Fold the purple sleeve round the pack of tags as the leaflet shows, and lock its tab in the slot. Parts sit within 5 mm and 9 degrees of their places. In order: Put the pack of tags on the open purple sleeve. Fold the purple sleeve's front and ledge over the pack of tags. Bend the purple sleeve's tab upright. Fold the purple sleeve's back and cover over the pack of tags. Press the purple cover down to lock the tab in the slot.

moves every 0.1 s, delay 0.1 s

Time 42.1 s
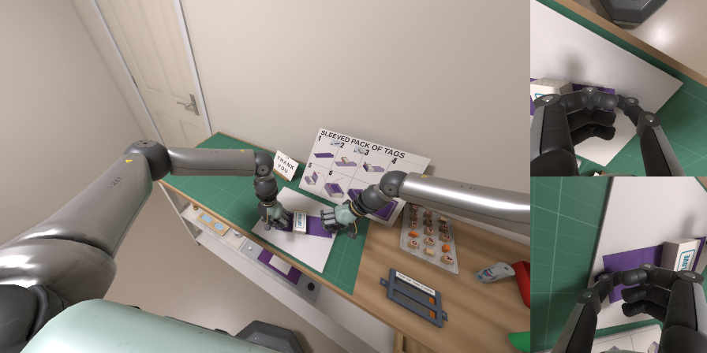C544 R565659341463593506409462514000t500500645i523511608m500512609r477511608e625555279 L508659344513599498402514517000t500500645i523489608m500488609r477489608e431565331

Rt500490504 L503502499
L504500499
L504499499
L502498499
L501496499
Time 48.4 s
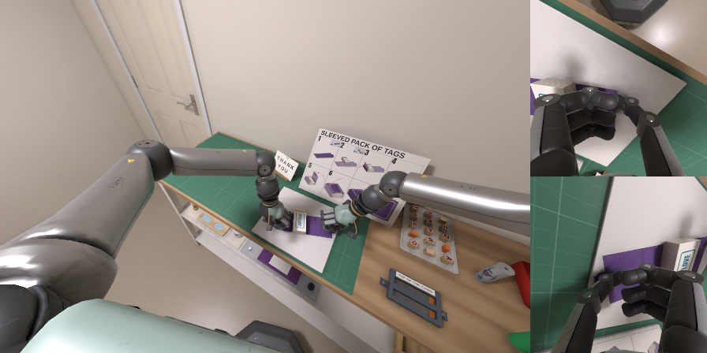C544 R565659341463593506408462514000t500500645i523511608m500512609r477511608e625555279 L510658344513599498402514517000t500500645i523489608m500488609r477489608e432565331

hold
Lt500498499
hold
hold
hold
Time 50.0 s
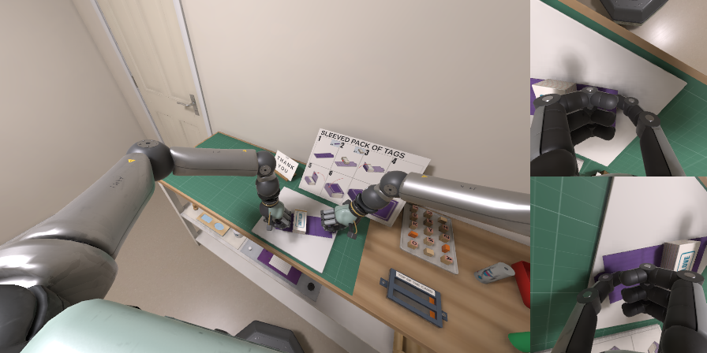C544 R565659341463593506408462514000t500500645i523511608m500512609r477511608e625555279 L510658344513599498402514517000t500500645i523489608m500488609r477489608e432565331

L499503500t500499499
L502502499t500501501
L504500498t500502501
hold
L502498499t500502501
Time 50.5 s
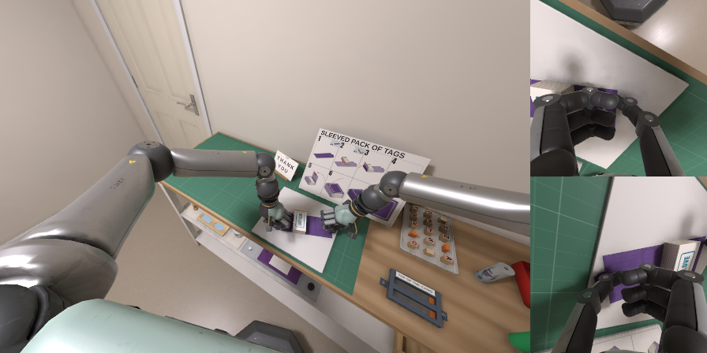C544 R565659341463593506408462514000t500500645i523511608m500512609r477511608e625555279 L510659344513599498402514517000t500498644i523489608m500488609r477489608e433565331

Rt500490503 L501496499t500502501
L500495500
hold
Rt500491504
hold
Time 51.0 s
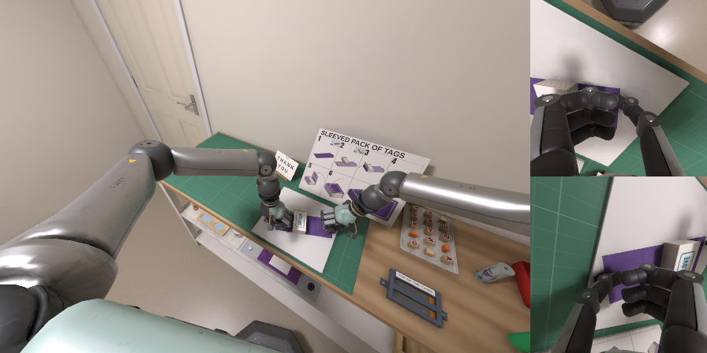C544 R565659341463593506408462514000t500499644i523511608m500512609r477511608e625555279 L511658344513599498402514517000t500500645i523489608m500488609r477489608e433565331

Rt500492504
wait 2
L498499499
Rt500493504 L496498500
R501502498 L495499500
L496501500
Rt500493504 L498504499
L499505499
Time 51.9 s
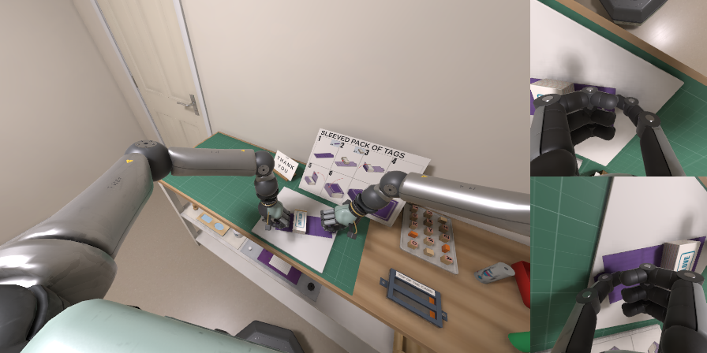C544 R565659341463593506408462514000t500500645i523511608m500512609r477511608e625555279 L509658344513599498402514517000t500500645i523489608m500488609r477489608e431565331

L500503499
L501500499
hold
hold
hold
L502500499t500499500
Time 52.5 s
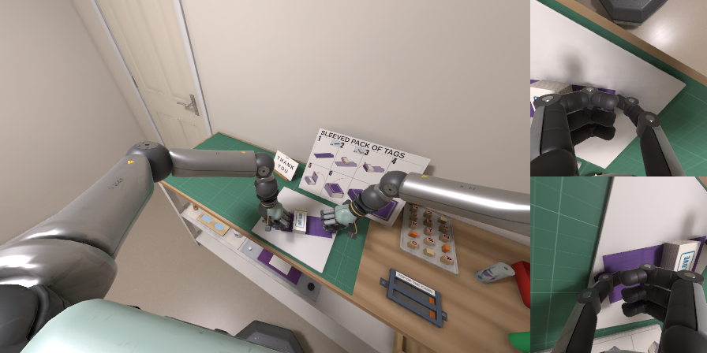C544 R565659341463593506408462514000t500500645i523511608m500512609r477511608e625555279 L509659344513599498402514517000t500500645i523489608m500488609r477489608e432566331

L503500499
L503500499
L502500499
L502500499
L502500499
Lt500499499
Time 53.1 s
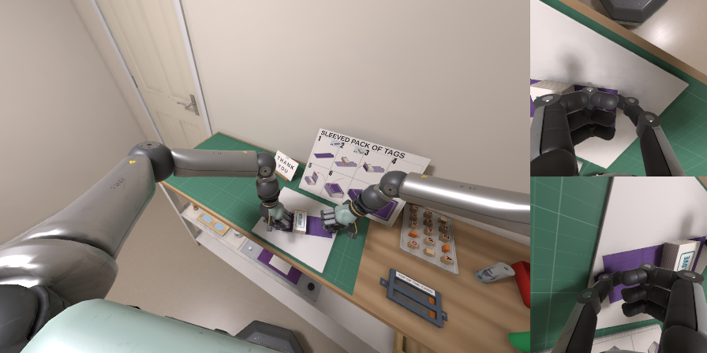C544 R565659341463593506408462514000t500500645i523511608m500512609r477511608e625555279 L510659344513599498402513517000t500501646i523489608m500488609r477489608e433566331

L501500499
hold
Lt500498499
Lt500497499
L501499499
L501497499t500497498
L501496499t500496498
L501495499
L501495499
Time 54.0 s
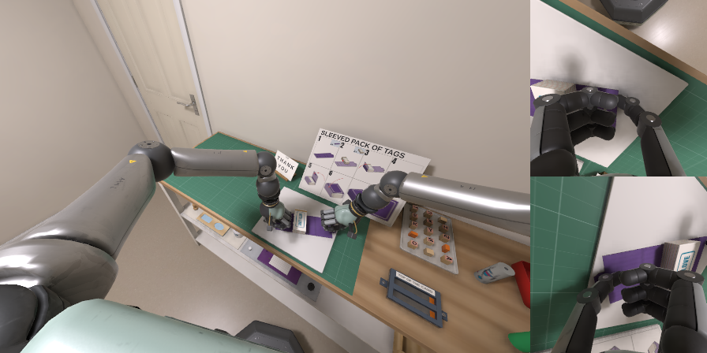C544 R565659341463593506408462514000t500500645i523511608m500512609r477511608e625555279 L511658344513599498402513517000t500502646i523489608m500488609r477489608e433565331

L501495499t500495498
hold
hold
Lt500495497
hold
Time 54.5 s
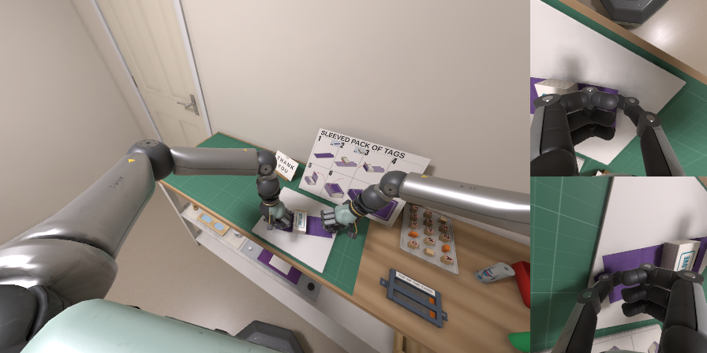C544 R565659341463593506408462514000t500500645i523511608m500512609r477511608e625555279 L511657344513599498402513517000t500501646i523489608m500488609r477489608e433564331

Lt500495497
L498500500t500495497
L496502500
L497505500
L499506500t500497499
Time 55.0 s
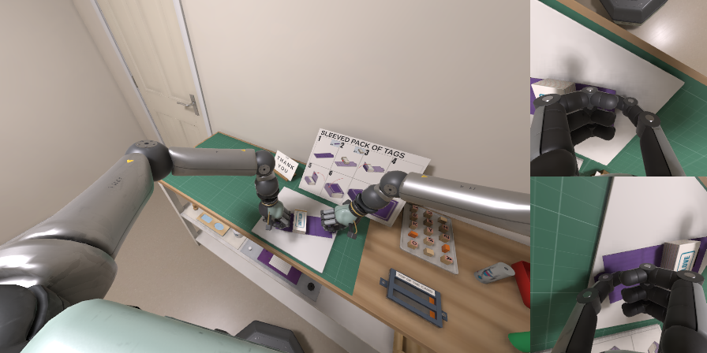C544 R565659341463593506408462514000t500500645i523511608m500512609r477511608e625555279 L509658344513599498402514517000t500498643i523489608m500488609r477489608e432565331

L500504499t500498500
L502501499t500499500
L503499499t500499500
L504499499t500499500
Lt500499500
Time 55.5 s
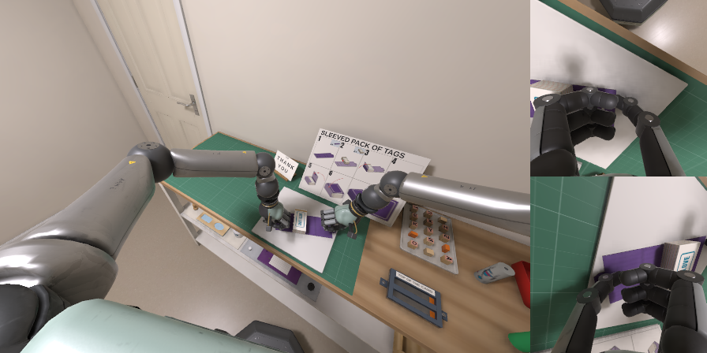C544 R565659341463593506408462514000t500500645i523511608m500512609r477511608e625555279 L510660344513599498402513517000t500499645i523489608m500488609r477489608e432566331

L503499498
hold
hold
L501500499t500497498
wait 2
L501499499
L501497499t500496498
L501496499
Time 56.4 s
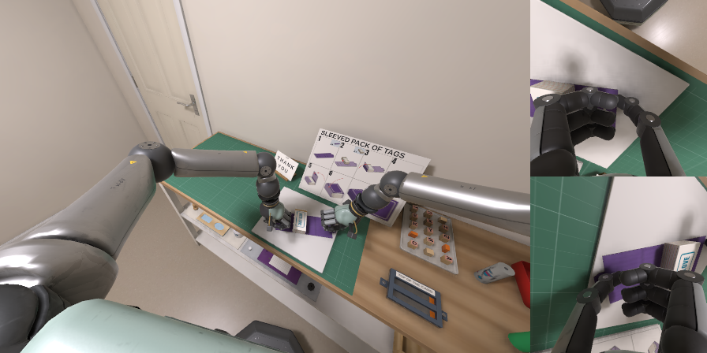C544 R565659341463593506408462514000t500500645i523511608m500512609r477511608e625555279 L510659344513599498402513517000t500501646i523489608m500488609r477489608e433566331

L501495499
L501495499
Rt500493503 L501495499t500495497
L501494499
L502494499
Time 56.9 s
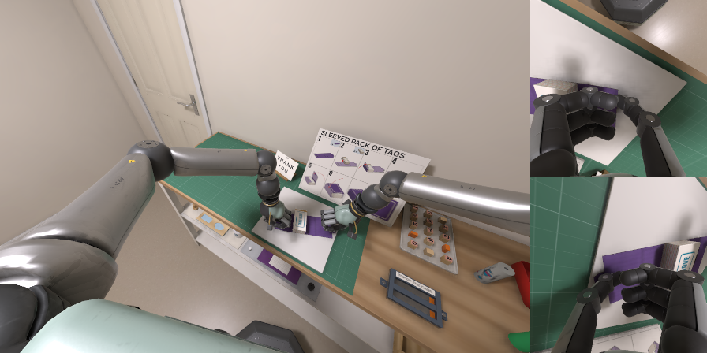C544 R565659341463593506408462514000t500500645i523511608m500512609r477511608e625555279 L511657344513599498402513517000t500501645i523489608m500488609r477489608e433565331

L502495499
L502496499
L502497499e502495501
Rt500494503 Lt500495498
hold
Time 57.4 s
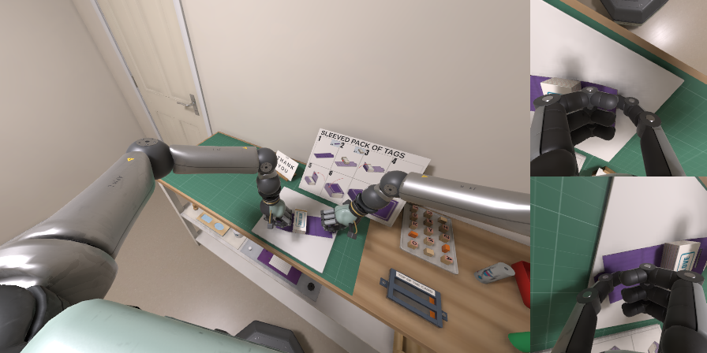C544 R566659341463593506408462514000t500500645i523511608m500512609r477511608e625555279 L511655344513599498402513517000t500500645i523489608m500488609r477489608e433563331

L501499499
hold
L502497499
L502496499
L503495498
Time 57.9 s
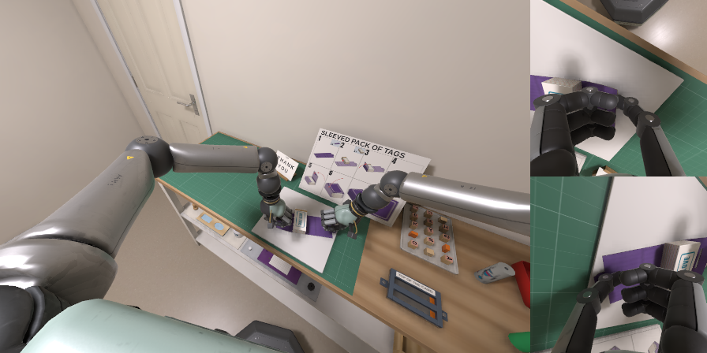C544 R566659341463593506408462514000t500500645i523511608m500512609r477511608e625555279 L511654344513599498402513517000t500500645i523489608m500488609r477489608e433562331

L504494498
L505494498
L505495498
hold
hold
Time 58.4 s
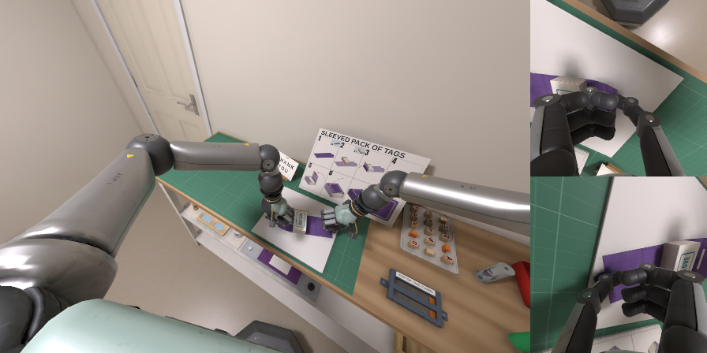C544 R566659341463593506408463514000t500500645i523511608m500512609r477511608e625555279 L512652344513599498402513517000t500500645i523489608m500488609r477489608e434561332

hold
L503499499
L504498498
L505497498
L505498498
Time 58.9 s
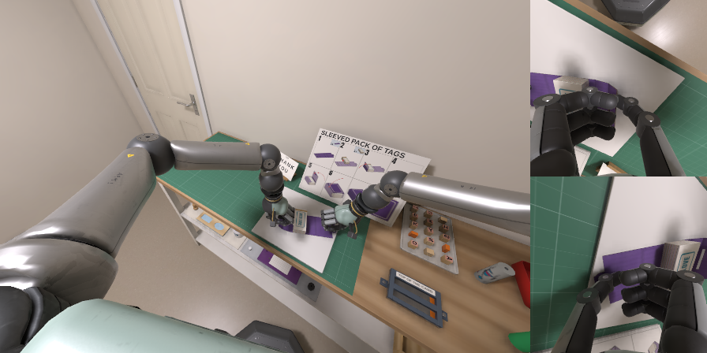C544 R566659341463593506408462514000t500500645i523511608m500512609r477511608e625555279 L513651343513599498402514517000t500499645i523489608m500488609r477489608e434561332

Lt500501500
Lt500503501
hold
Lt500503501
hold
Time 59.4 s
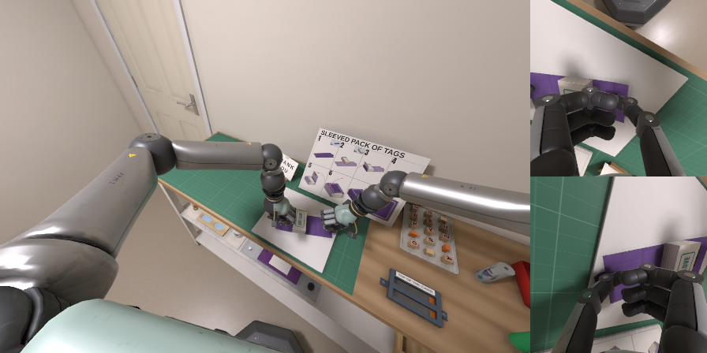C544 R565659341463593506408462514000t500501645i523511608m500512609r477511608e625555279 L514651343513599498402514517000t500499644i523489608m500488609r477489608e435561332

Lt500501501
Rt500493504 L496500500
L490503501
L487507502
Rt500492503 L488511501
Rt500492503 L492512500
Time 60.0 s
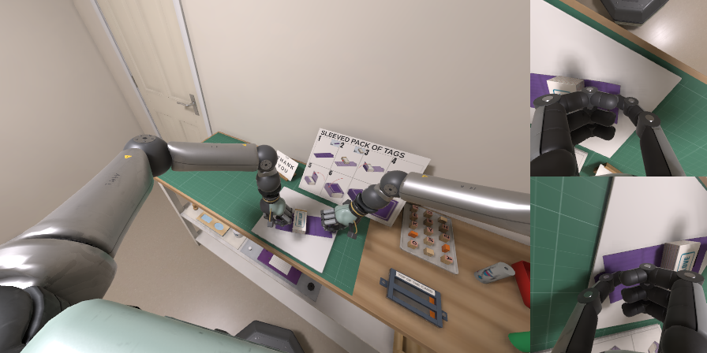C544 R565659341463593506408462514000t500501645i523511608m500512609r477511608e625555279 L510653344513599498402513517000t500500645i523489608m500488609r477489608e432561332

L497511500
L500507500
L502503499
L503500499
L503499498
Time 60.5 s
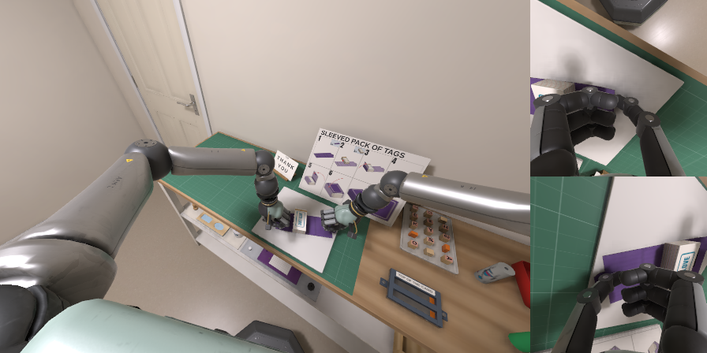C544 R565659341463593506408462514000t500500645i523511608m500512609r477511608e625555279 L510658344513599498402514517000t500500645i523489608m500488609r477489608e431564331

L503498498
L502497499
L502496499
L502496499
Lt500499499
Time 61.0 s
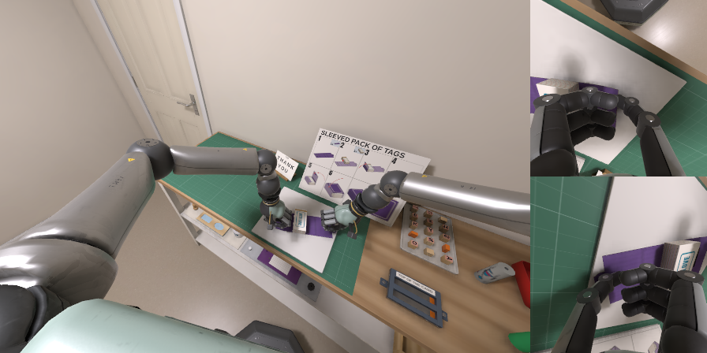C544 R565659341463593506408462514000t500500645i523511608m500512609r477511608e625555279 L511656344513599498402513517000t500501646i523489608m500488609r477489608e433564331

hold
L500499499t500498498
Lt500497498
hold
Lt500497499
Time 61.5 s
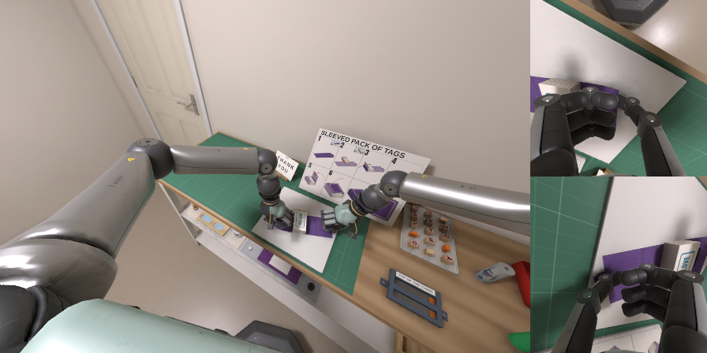C544 R565659341463593506408462514000t500500645i523511608m500512609r477511608e625555279 L511656344513599498402513517000t500501645i523489608m500488609r477489608e433564331

Lt500497499
L501498499t500496499
L501496499
L502493499
L503491499t500496498
L505489498
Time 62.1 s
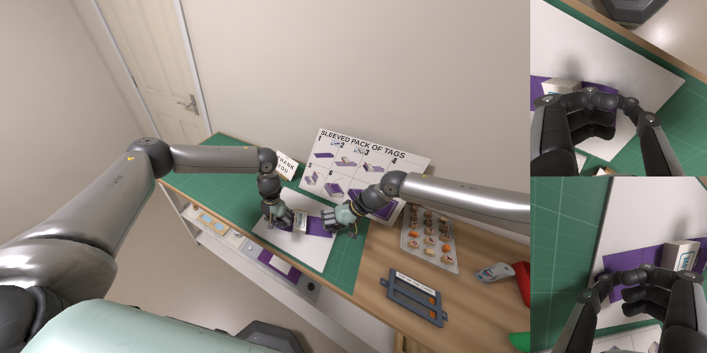C544 R565659341463593506408462514000t500500645i523511608m500512609r477511608e625555279 L511655344513599498402513517000t500500645i523489608m500488609r477489608e433563331

L507488498e507489502
L508489497e508487502
L509491497e510487502
L509492497e511490502
Re497498503 L510493498500500501500
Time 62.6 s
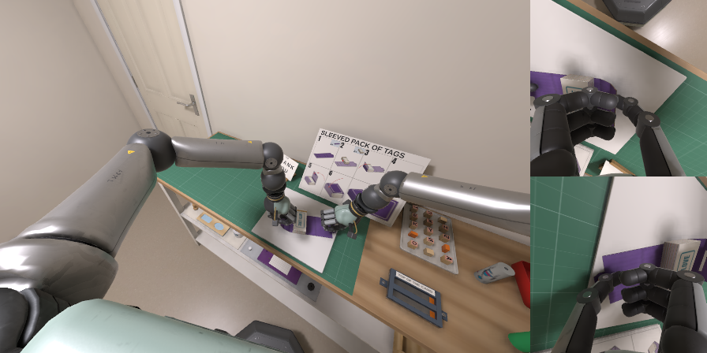C544 R565659341463593506408462514000t500500645i523511608m500512609r477511608e625555279 L515649343513599498402514517000t500499645i523489608m500488609r477489608e436557332

L510495497500500502500t500499499
L510497497501500502500e517493501
L509499497501500502500e517492501
L507501498500500502500t500500501e516493501
Rt500493503 L506501499t500501501e512495500
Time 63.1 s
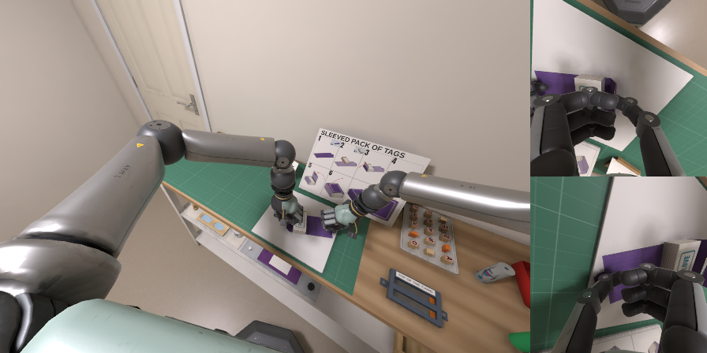C544 R565659341463593506408462514000t500500645i523511608m500512609r477511608e624554279 L520646342510599499402510517000t500498643i523489608m500488609r477489608e444553333

L503502499500500500500t500502502e506499500
L499503499499500495500e488508500
L493504500498500487500t500503502
L490504501498497484500e449522495
L490504501498491485500t500502501
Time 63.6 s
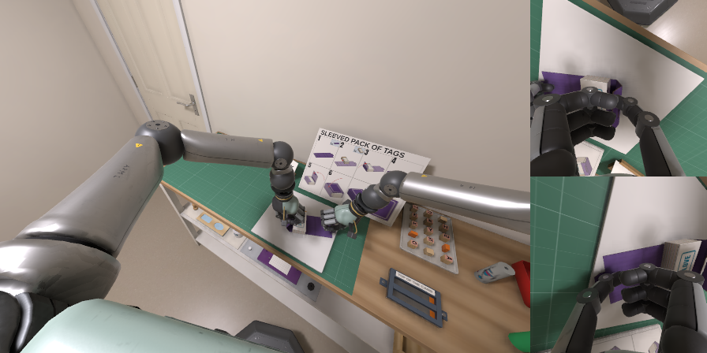C544 R565659341463593506409462514000t500501644i523511608m500512609r477511608e624554279 L521648342518598497403518517000t500499645i523489608m500488609r477489608e438554333

L496502499499487488500
L504499497500484491500t500501500
L509499495500483493500
L510500495501482493500
L509501496501482493500
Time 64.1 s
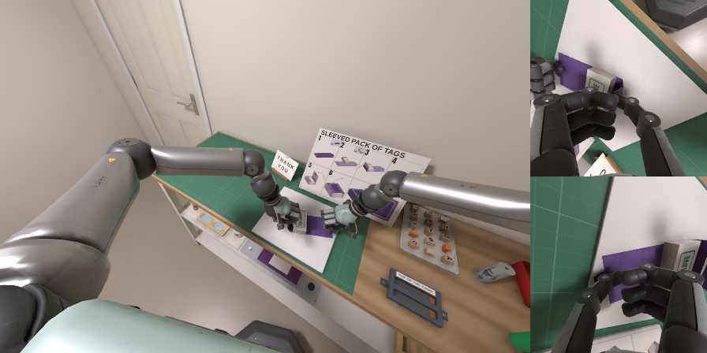C544 R565659341463593506408462514000t500500645i523511608m500512609r477511608e624554279 L522648341538592503408538493000t500501646i523489608m500488609r477489608e423563329

L509501496501483493500
L509503495502483494500t500499499
Rt500494504 L508504494502482495500e503509499
L508505494502482495500
L507506495503482495500
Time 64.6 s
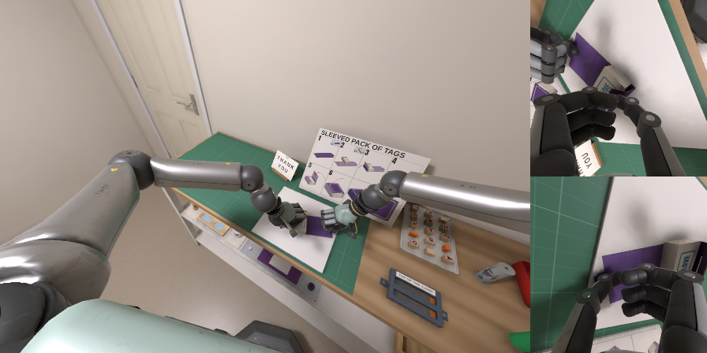C544 R566659341463593506408462514000t500500645i523511608m500512609r477511608e624554279 L527650340545587520420549464000t500500645i523489608m500488609r477489608e421570328

Rt500494503 L505506496503486496500
L503505498
R500501498499500498500 L502504499t500500501
R501498498499500496500 L502503499
R505495499498500492500 L501503499
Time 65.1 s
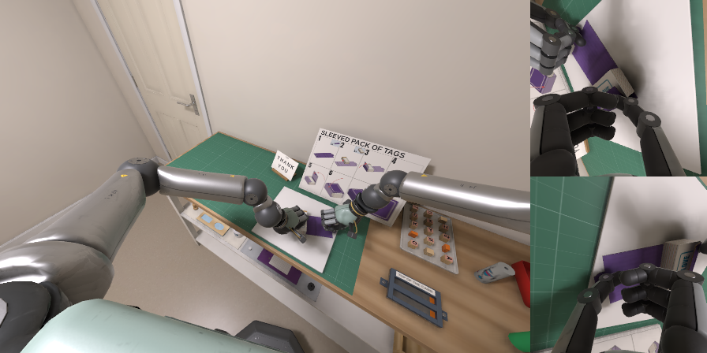C544 R566659341464593506408463514000t500500645i523511608m500512609r477511608e624554280 L529652339544584532432555451000t500498644i523489608m500488609r477489608e423575327

R513493500498500488500 Lt500503502
R518493501498500487500t500497501 Lt500504503
R519496502498500488500t500503498 Lt500505503
R516500502499500491500t500505498 Lt500506503
R511504501 Lt500507503
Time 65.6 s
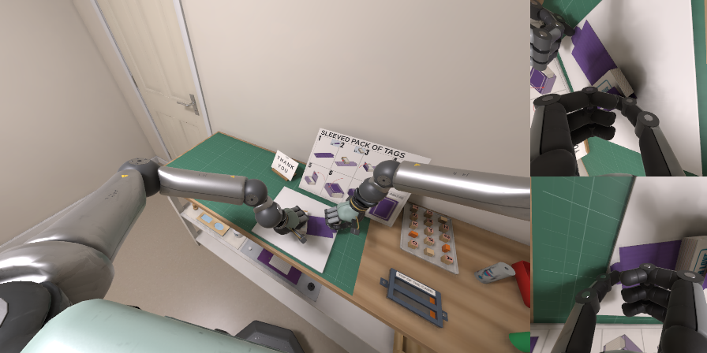C544 R573656342482598503403482515000t500495647i523511608m500512609r477511608e620549284 L529652339545584532432555452000t500497644i523489608m500488609r477489608e424575327

R506504500t500503499 Lt500507504
Lt500508504
Rt500501499
Lt500508504
hold
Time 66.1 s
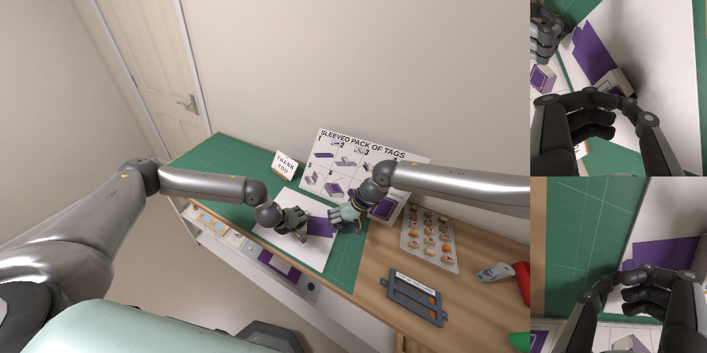C544 R576658342486599503402486515000t500500646i523511608m500512609r477511608e619549284 L529652339545584532432555452000t500498644i523489608m500488609r477489608e423575327

R499501499 Lt500509504
R499503499
R499503500
R498501500 Lt500509504
R497500500
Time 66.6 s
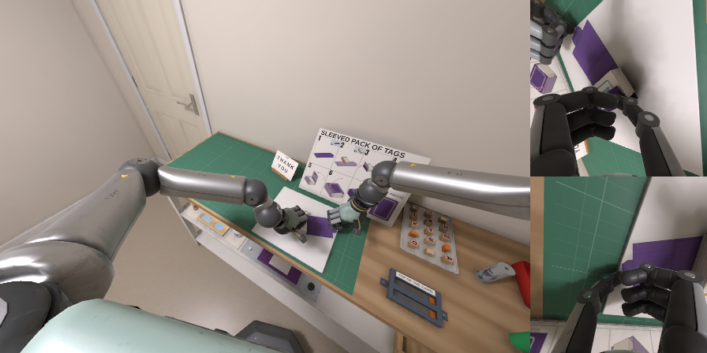C544 R576659342486599502402486515000t500501645i523511608m500512609r477511608e619549285 L529652339545584532432555452000t500499645i523489608m500488609r477489608e423575327

R496500500
R496500499 Lt500509504
R497500499500499500500t500499501
R498500499
Lt500510504
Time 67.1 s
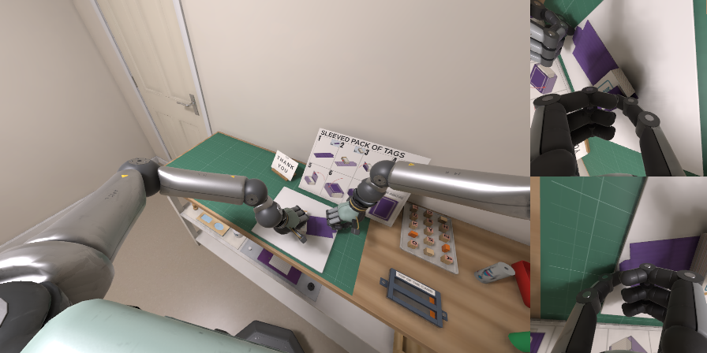C544 R575659343486599503402486515000t500499645i523511608m500512609r477511608e618550285 L529652339545584532432555452000t500499645i523489608m500488609r477489608e423575327

Rt500501500
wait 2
R499499499t500502499
R499498499
R498497499
R498496499
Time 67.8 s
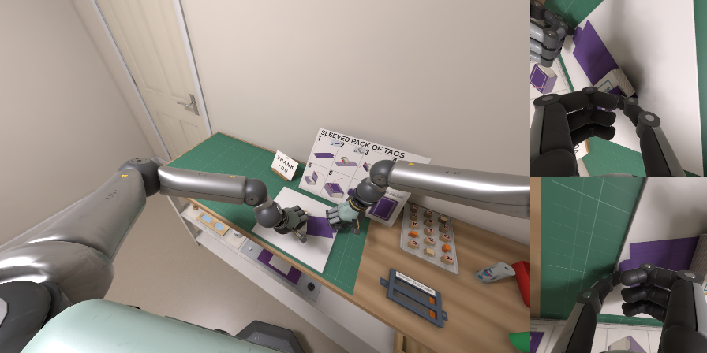C544 R575658343486599502402486515000t500499646i523511608m500512609r477511608e618549285 L529652339545584532432555452000t500500645i523489608m500488609r477489608e423575327

R498496499
R498496499t500503498
R497496499t500504498
R496496500500500500500
Rt500505498
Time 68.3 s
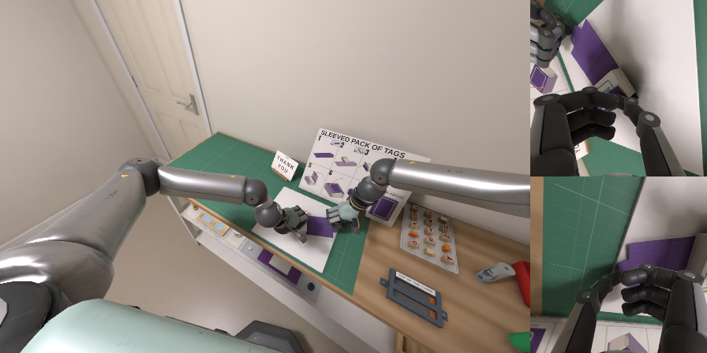C544 R575657343486599502402486515000t500498646i523511608m500512609r477511608e618549285 L529652339545584532432555452000t500500645i523489608m500488609r477489608e423575327

hold
Rt500506497
hold
Rt500507496 Lt500509503
R497496499 L499504498
R497493499t500508496 L499505498
R496491499 L499505498
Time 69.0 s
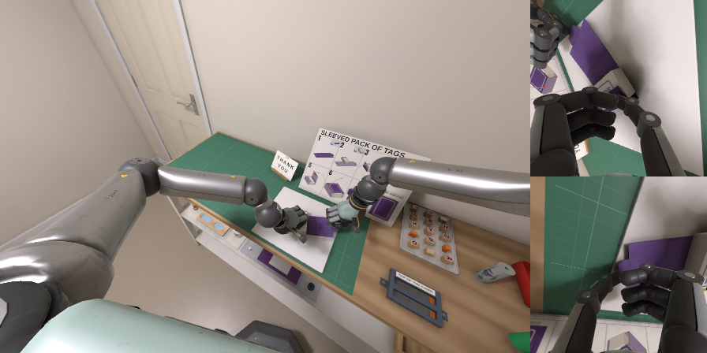C544 R574656343487599502402486515000t500498646i523511608m500512609r477511608e618548285 L529652339545584532432555452000t500500644i523489608m500488609r477489608e423575327

R495492500 L499506498
R495492500t500508496
R495492500 Lt500510505
R496493500
R497494500t500499501
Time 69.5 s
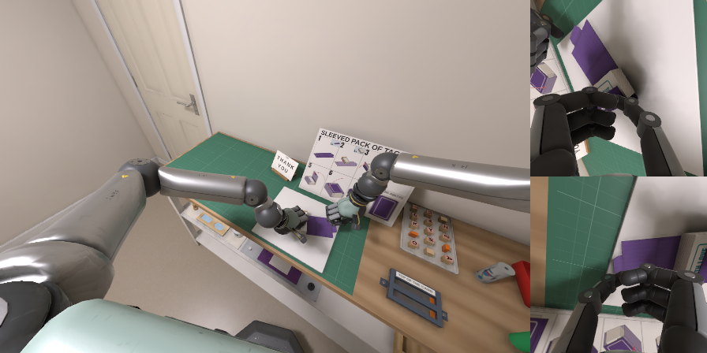C544 R573652343486599502402486515000t500505643i523511608m500512609r477511608e619546285 L530653339545583532432555452000t500499644i523489608m500488609r477489608e424575327

R497494500t500496502 Lt500511506
R497494500t500495503
R497496500 Lt500512506
R497498499e496496503 L499505499
hold
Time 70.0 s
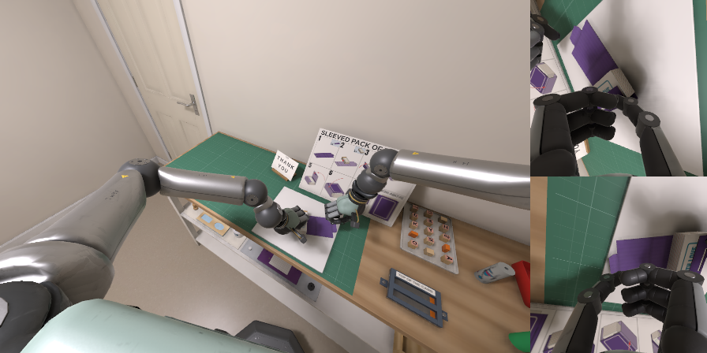C544 R571649343486599502402486515000t500501645i523511608m500512609r477511608e618545285 L530652339545583532432555452000t500499644i523489608m500488609r477489608e424575327

Rt500499500 Lt500513506
R500499500
hold
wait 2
R506503499 Lt500513506
R512508498
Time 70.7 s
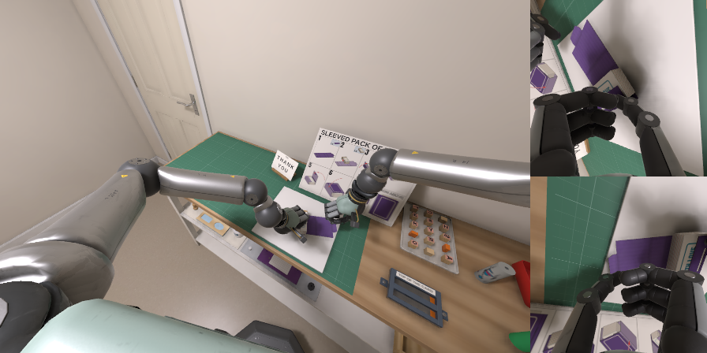C544 R571649343486599502402486515000t500500645i523511608m500512609r477511608e618543286 L530652339545583532432555452000t500499645i523489608m500488609r477489608e424575327

R513513498
R510516498 Lt500514505
R506516498
R501513500
R498507500
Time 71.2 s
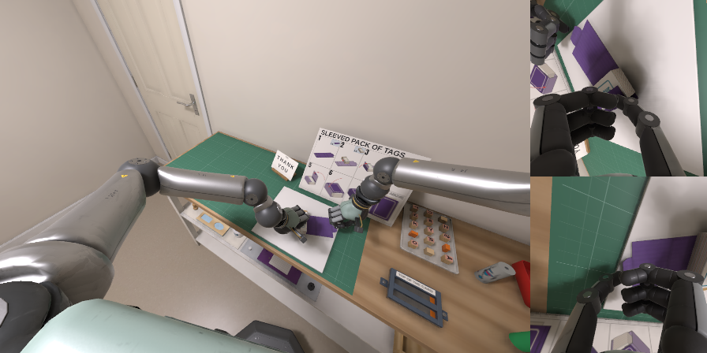C544 R577656343486599502402486515000t500500645i523511608m500512609r477511608e619547285 L529652339545583532432555452000t500500645i523489608m500488609r477489608e423575327

R496502500
R496499500
R497498499
R497497500
R497497500 Lt500514506
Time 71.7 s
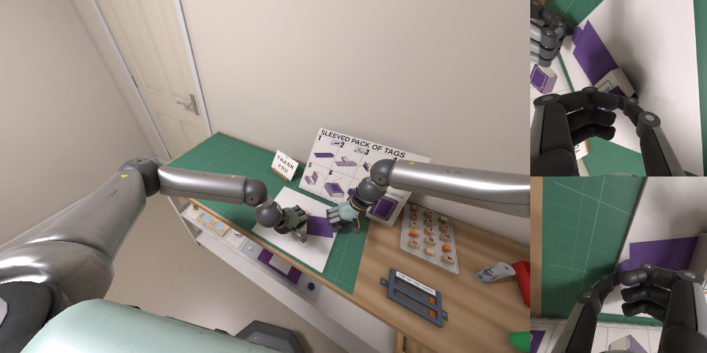C544 R575657343486599502402486515000t500500645i523511608m500512609r477511608e618549286 L530652339545583532432555452000t500500645i523489608m500488609r477489608e424575327

R497497500
R497497500
Rt500502499
hold
Rt500503499
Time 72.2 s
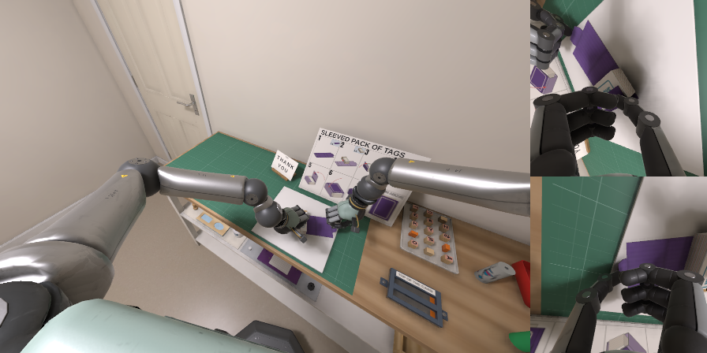C544 R574656343486599502402486515000t500498646i523511608m500512609r477511608e618548286 L529652339545583532432555452000t500500645i523489608m500488609r477489608e423575327

hold
R498499499t500504498
R497495500
R496491500
R495488500t500504498
R495488500t500504498
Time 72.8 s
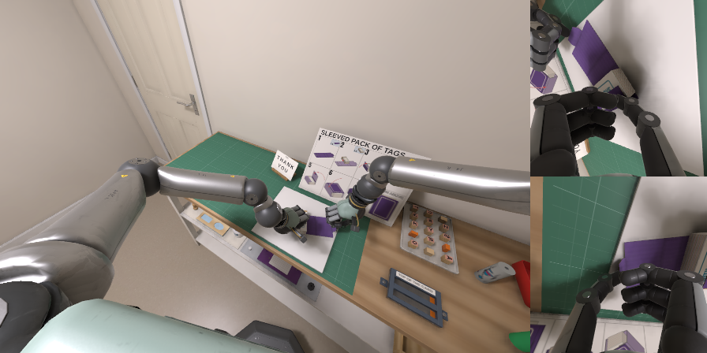C544 R573654343486599502402486515000t500499645i523511608m500512609r477511608e618547286 L529652339545583532432555452000t500500645i523489608m500488609r477489608e423575327

R495488500
R494488500
R493490500
R494492500 Lt500514505
R496496500
